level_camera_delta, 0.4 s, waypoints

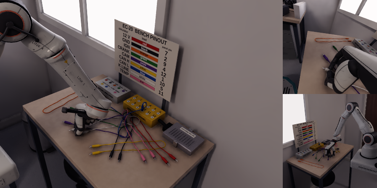R -255 781 801, -30 95 -7, -24 0 97, 0, tips 25 54 154, 26 78 156, 9 63 90, -14 60 80, -31 59 73. Base. Camera 778, 4 57 82, 100 -6 0

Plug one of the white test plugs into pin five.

R510475503505499493500t503519489i504481489m500502497r500502497l500501499
